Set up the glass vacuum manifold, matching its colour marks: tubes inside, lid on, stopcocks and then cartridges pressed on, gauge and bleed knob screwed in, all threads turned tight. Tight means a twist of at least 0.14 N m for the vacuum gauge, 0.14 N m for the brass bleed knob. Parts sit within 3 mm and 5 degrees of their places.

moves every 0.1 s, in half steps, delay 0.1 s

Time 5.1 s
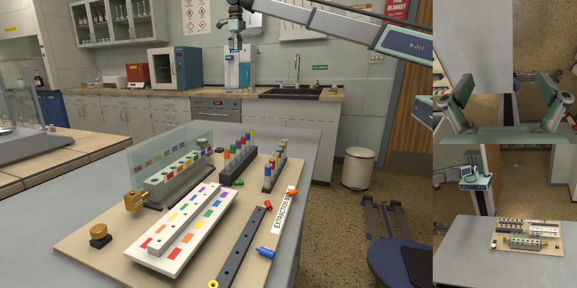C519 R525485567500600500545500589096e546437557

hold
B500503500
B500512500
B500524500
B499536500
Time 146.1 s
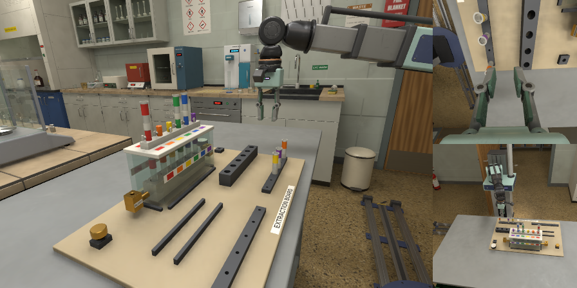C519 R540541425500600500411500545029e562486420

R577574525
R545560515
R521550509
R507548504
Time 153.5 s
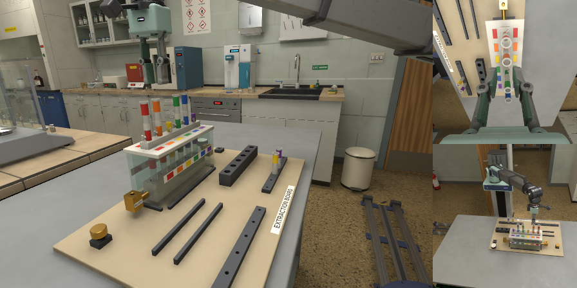C519 R467506384499600501411498545025e492456386

R621564528
R632580529
R638586530499500498500
R639588532
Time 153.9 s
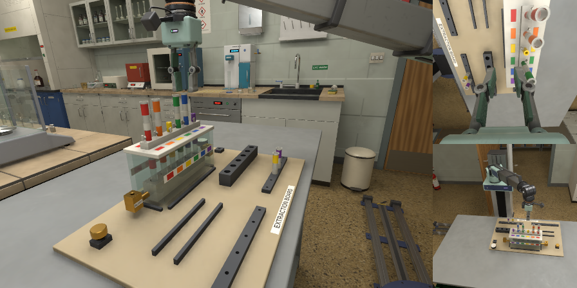C519 R484514388499600501410498544029e509463389

R639586532
R641588531
R640588529
R640586529499498498500
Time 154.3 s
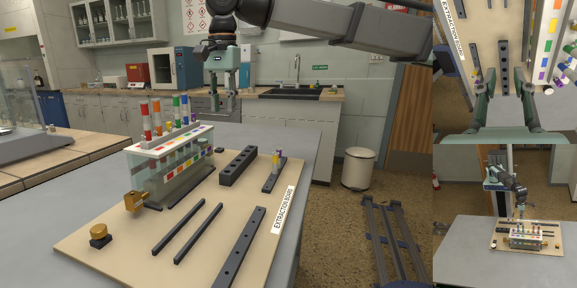C519 R506528393499600500411499545029e531476394

R639586532
R630586530
R612586526
R585578517
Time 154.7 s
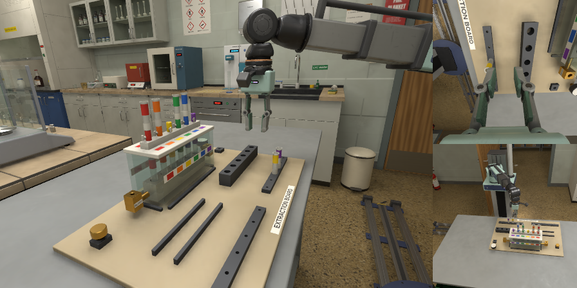C519 R527541398500600500410500544029e552488399

R553566511
R529554507
R511548503
R504546501
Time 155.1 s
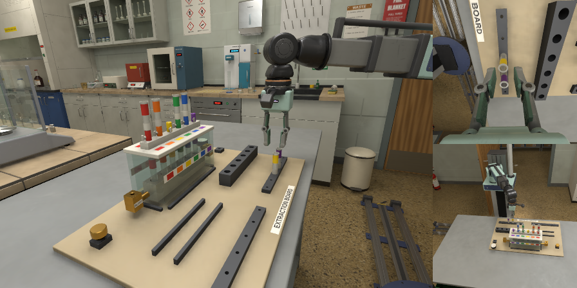C519 R538553400500600500410500544029e563498401

R500546500498500501500
R500542500
R500534500
R500524500500500500470
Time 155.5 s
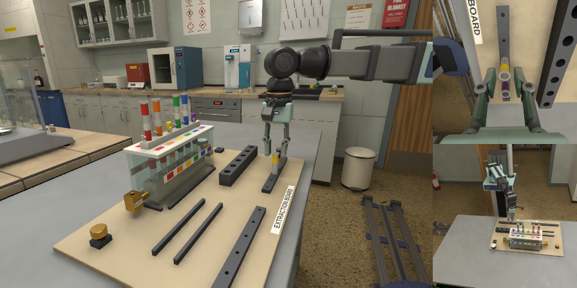C519 R538560401500600499410500544029e563504401

hold
hold
hold
hold
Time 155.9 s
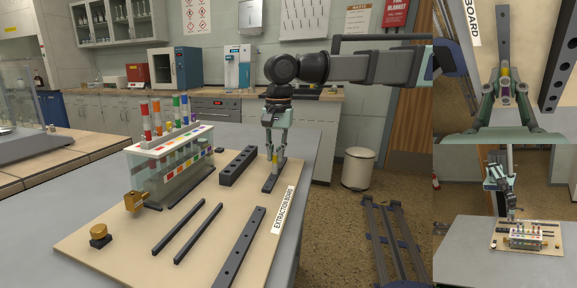C519 R538563401500600499410500544014e563506401

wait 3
R500486500
R500464500
R498428499
R491396498
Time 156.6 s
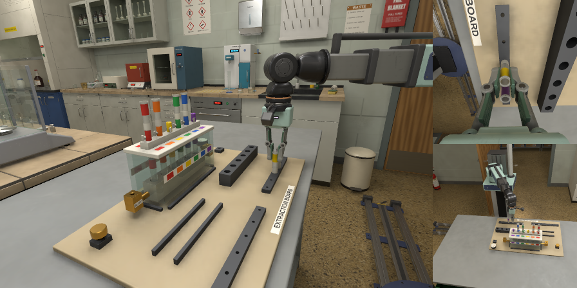C519 R538561401500600499410500544014e563505401

R468374496
R443368494
R411378490
R385394487
